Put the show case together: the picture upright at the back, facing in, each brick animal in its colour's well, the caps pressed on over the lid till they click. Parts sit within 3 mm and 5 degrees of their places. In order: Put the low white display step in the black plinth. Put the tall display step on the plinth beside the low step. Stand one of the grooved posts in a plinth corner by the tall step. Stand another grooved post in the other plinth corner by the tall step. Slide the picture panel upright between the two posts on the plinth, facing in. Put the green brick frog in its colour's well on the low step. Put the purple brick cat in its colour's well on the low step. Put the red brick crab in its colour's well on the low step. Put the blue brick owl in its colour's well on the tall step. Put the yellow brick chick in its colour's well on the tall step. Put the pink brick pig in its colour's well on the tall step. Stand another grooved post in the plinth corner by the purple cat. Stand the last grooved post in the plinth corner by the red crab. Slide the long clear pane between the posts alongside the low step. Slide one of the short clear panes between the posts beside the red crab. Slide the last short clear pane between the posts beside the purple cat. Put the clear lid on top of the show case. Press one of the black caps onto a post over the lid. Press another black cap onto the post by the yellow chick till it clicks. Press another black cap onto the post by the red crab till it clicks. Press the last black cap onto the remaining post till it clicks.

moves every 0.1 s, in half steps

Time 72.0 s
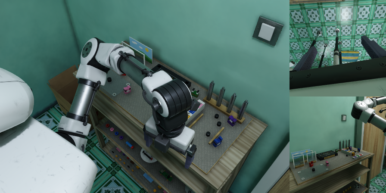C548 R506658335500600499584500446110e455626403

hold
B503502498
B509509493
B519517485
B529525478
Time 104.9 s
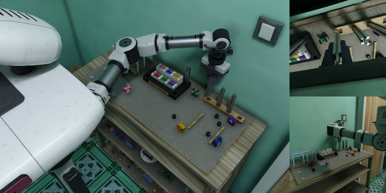C548 R560705449500600499572500430016e472659451

R448402551e457448508
R441398556
R440400558e456440501
R438408562499498502500e455434495
R432420565e452444496
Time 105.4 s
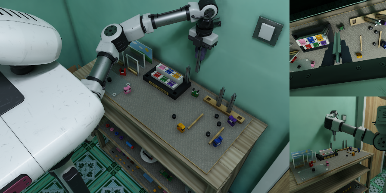C548 R547682462500600499572499430016e460644452

R422458573e443478507
R416500584e434506516
R415538586500500500500e425526520
R417556582e427532519
R419564579e432536515
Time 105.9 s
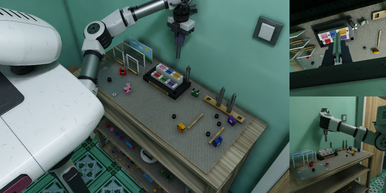C548 R524680484500600498572499431016e443645456

R419566579e439536511
R423566576e445534508
R430566568500498500500
R451570546
R475572525
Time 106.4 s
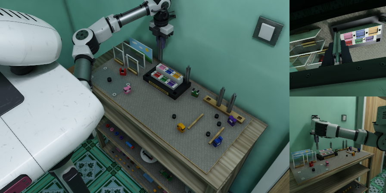C548 R506698502500600498573498431016e430655458

R492558509
R498540503
R500518500
R500506500
hold
hold
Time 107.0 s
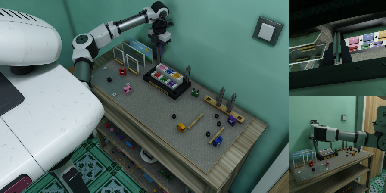C548 R505707503500600498573499431016e428660459

R501508498501500498500
R501516498503500499500e496500500
R500520500
R500514500
R500508500
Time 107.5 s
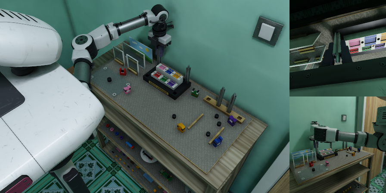C548 R505710503500600499573499431016e427661459

hold
hold
R500508500
R500516500
R500520500
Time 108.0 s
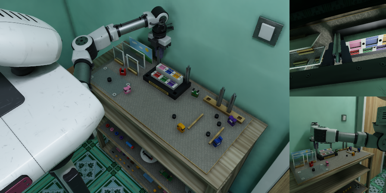C548 R505713503501600499573499431016e427662459

R500514500
R500508500
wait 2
R500500500500500500510
R500500500500500500505
hold
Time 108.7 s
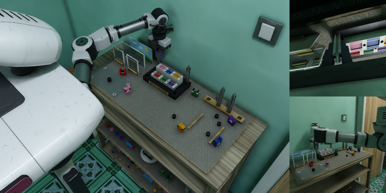C548 R505714503501600499573499431016e427664459

hold
hold
hold
hold
hold
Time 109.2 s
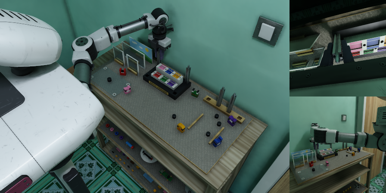C548 R505714503501600499573499431021e427664459

hold
hold
hold
hold
hold
hold
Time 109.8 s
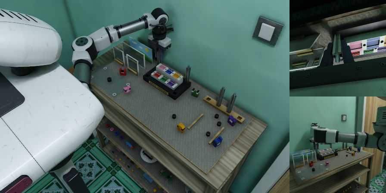C548 R505714503501600499573499431021e427664459

R500484500
R500462500
R500434500e506462497
R496418503500498500500e509452496
R481424510500488500500
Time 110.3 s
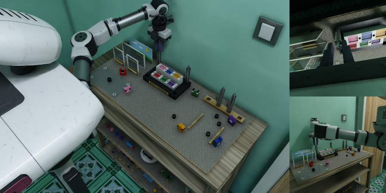C548 R505700503501600500574499432021e428657458

R462448518498476499500
R450474527498454499500
R450492532499434497506
R451506534497416496500e471496495
R454514536498408495500
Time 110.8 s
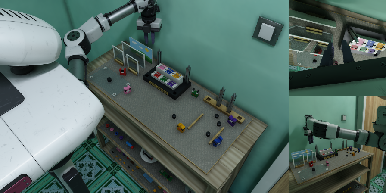C548 R492696511503600499598497480023e422654457

R460516539500404496500
R462518543500402496500e484508500
R463520550500404496500e489504499
R461522554502410497500e492502498
R464526556502428497500
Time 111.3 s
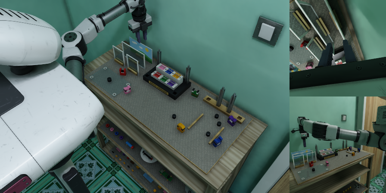C548 R482701523505600503580494560027e418655457

R471526552501452498500
R483530534501476498500
R495526513
R499516502502498501500
hold
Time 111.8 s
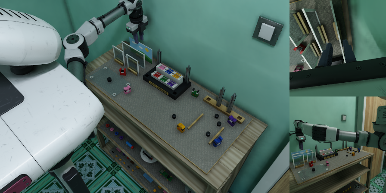C548 R479707529505600504569493572027e419659458

R500500500
hold
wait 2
R500514500
R501528503501502498500
R501542503
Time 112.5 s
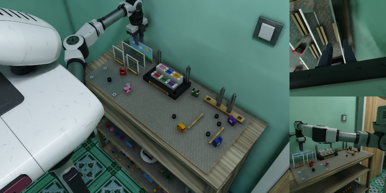C548 R479710529506600505569493572027e419660458

R501546503
R501540503
R501528503e502506501
R500514500e500498500
R500504500e500498500
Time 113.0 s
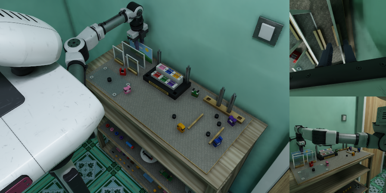C548 R480719529506600505570492571027e418664458

Re500498500
R500500500500500500473
hold
hold
hold
hold
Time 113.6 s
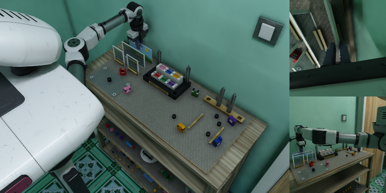C548 R480719529506600505570492571004e418664458

hold
hold
hold
R500482500
R500462500
R502440497
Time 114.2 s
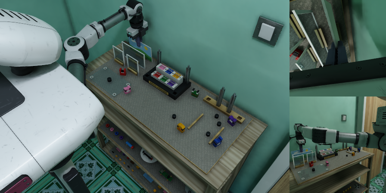C548 R479714530506600505570493571003e419662458

R508426491
R515406481
R521392471497500501500e514442492
R522382464e517436491
R523384463e519440490
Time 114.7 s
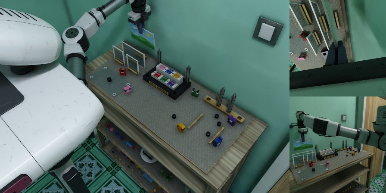C548 R483690524506600504570493571003e421650456

R527406460e516450488
R534430455499500502500
R549462441498498503500
R564488426496498503500
R579502416495500504500e525492500
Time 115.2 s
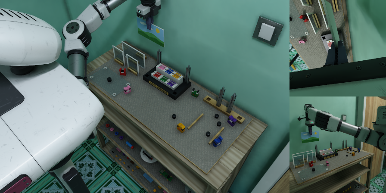C548 R494675510504600503569495572003e425642454

R587502414495500504500e538490501
R594500418495498504500e553490500
R592500425e559496501
R582506440497500501500e554498498
R564514456
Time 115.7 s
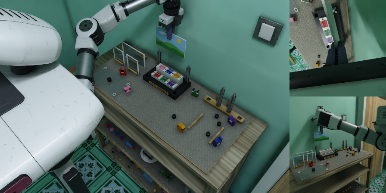C548 R517675490501600500569500573003e438640454

R537520475
R515524490
R503518499
hold
hold
hold
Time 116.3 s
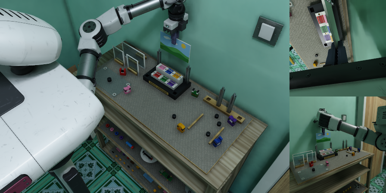C548 R522680487501600499569500573003e441642455

R497508501499500502500
R496516503
R498520503497500501500
R499516502
R500520500
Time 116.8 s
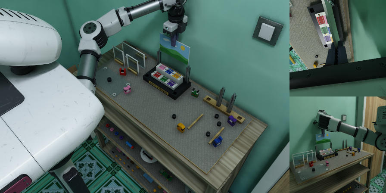C548 R522683487500600498569502573003e441644456

R500524500
R500524500
R500520500
hold
R500504500
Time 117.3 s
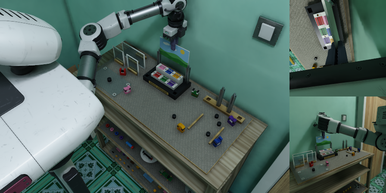C548 R522689487500600498569501573003e440647456

hold
hold
R500514500e497500501
R500532500e492510502
R500548500e493518505
R500556500
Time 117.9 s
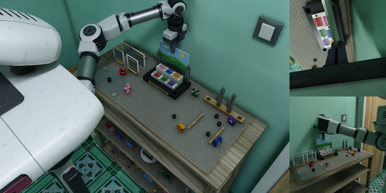C548 R522695487500600498569501573003e439649457

R500558500
R499558502
R499554502
R500548500
R500534500
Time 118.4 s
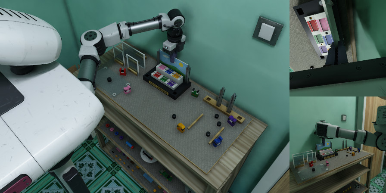C548 R522709487500600498569501573003e437657459

R500520500e502500501
R500508500e498496499
hold
hold
hold
R499504502500500500510
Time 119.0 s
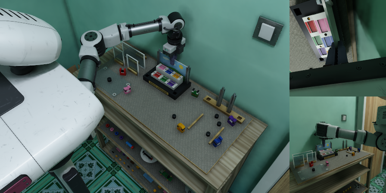C548 R522711487500600498569501573003e437657459

R499504502500500500509
hold
hold
hold
hold
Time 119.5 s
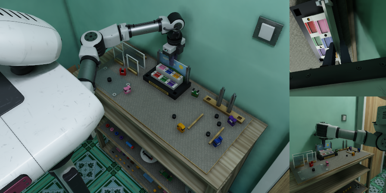C548 R522712487500600498569501573012e437657459

hold
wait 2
R501482498
R501462498
R503440495
R508430491500506500500
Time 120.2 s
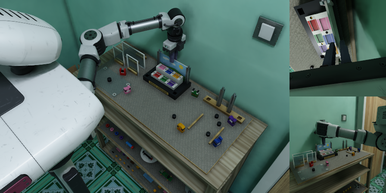C548 R522707487500600498569501573012e438654458

R523442472502524501500e520470493
R538464453503544504532e532476493
R548478440504568505500e536484493
R550486439507588504500e535492494
R548492442509598500500e531498497
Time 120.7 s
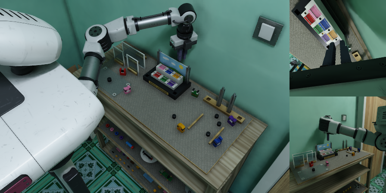C548 R531695476498600502594501533018e445649456

R546500446509598500500e524504498
R543504448507592499500e522508498
R543506448505584498500e522508498
R538520457504566497500
R531540465504546497500
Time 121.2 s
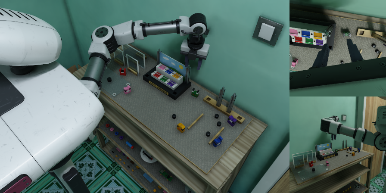C548 R543696462504600508591500458044e451651456

R525574472504528497500
R521596475501516498500e510544506
R516598479500510500500
R511582485500506500500
R505558491
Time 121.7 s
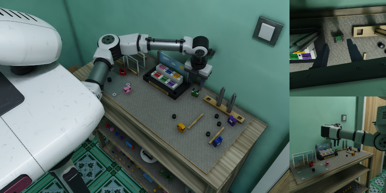C548 R548718456506599508583499444044e454662457

R502536497
R500516500
hold
R500500500
R500500500
R500502500500502500500
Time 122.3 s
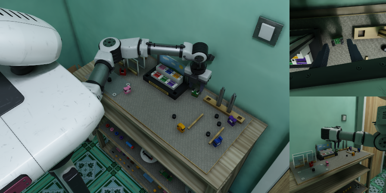C548 R548723456507599508582499443044e454665458

R499512502
R499524502
R500536500e497510501
R500542500
R500536500
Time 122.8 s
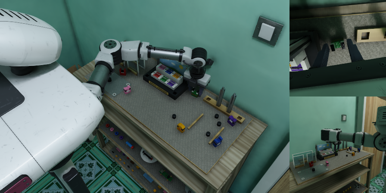C548 R548731456507599508582499443044e454667458

R500526500
R500512500
R500504500
hold
R500500500501502498460
R500500500501502498460
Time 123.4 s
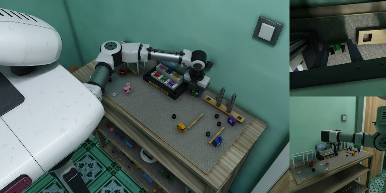C548 R548733456507599508582499443044e454669458

R500500500500500500460
R500500500500500500464
R500500500500500500500
hold
hold
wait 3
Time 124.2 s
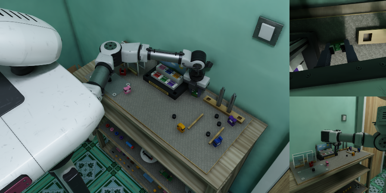C548 R548733456507599509582499442031e454669458

R500482500
R497460501
R488432505
R475416511500502500500e474452501
R450412527499506502500
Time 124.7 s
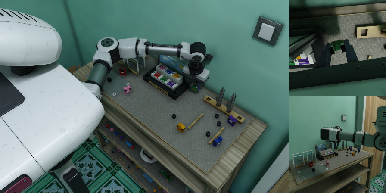C548 R545721457508599509581499442031e451663458

R426424539499508502500
R404452549500510500500
R395476553500512500500e396494501
R400498552499512502500e401502497
R410512546499510502500e414508493
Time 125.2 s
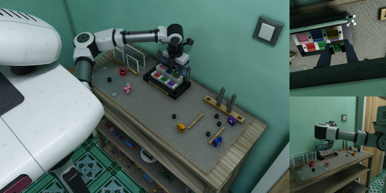C548 R522709469509599508575499434031e428659459

R429538536500508500500e430522493
R449556526
R474552513500502500500
R491536504
R499516502
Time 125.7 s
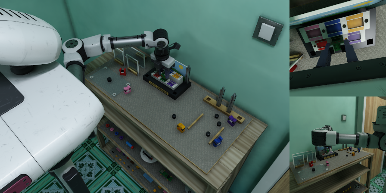C548 R511720475509599507573498431031e417665458

R500506500
hold
hold
R502508501
R502514501
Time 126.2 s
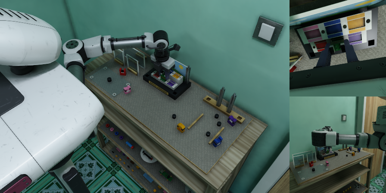C548 R511722475509599507573498431031e417666458

R502518501
R500514500
R500508500
hold
R500504500500500500500
hold
R500504500500500500510
R500504500500500500505
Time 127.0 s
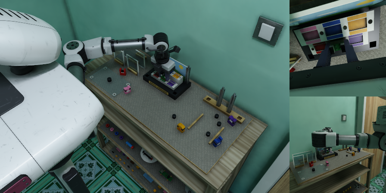C548 R511724475509599508573499431031e417667458

hold
hold
hold
hold
R500482500
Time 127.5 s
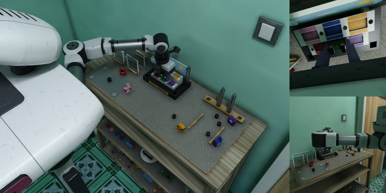C548 R511724475509599508573499431036e417668458

R500462500e503476499
R504442497e505462498
R513436489500502500500
R535456469500504500500
R558484450500506500500
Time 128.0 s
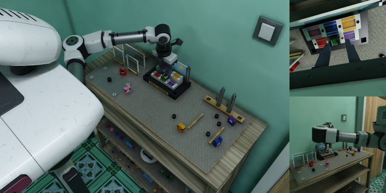C548 R513712473509599508572499431036e420661458

R578502434500506500500e573494509
R588508425500508500500e586496507
R591510423500508500500e595498503
R592510421500508500500e598500497
R592510421500508500500e596498492
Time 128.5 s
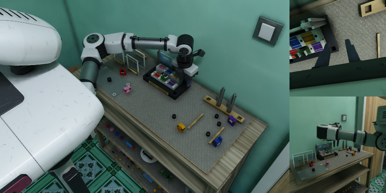C548 R536713453509599507567499426036e442660459

R592510421500508500500e599504487
R592510421500508500500e600506480
R592510421498508499500e600502473
R591510423498508499500e598504468
R591508423500508500500e598504461
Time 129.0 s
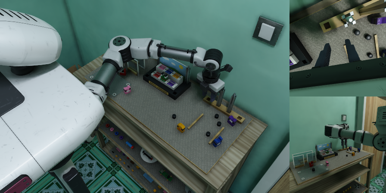C548 R560716433509599506562499421036e468661453

R590508422501510498500e596506455
R589510424501508498500e590506450
R576514435500506500500e575508452
R558520450500506500500e556512461
R534522471
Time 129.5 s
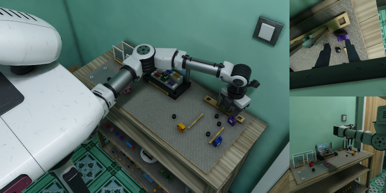C548 R581720415509599506556500417036e490663441

R514522487
R503514499
R499506502
hold
R500500500
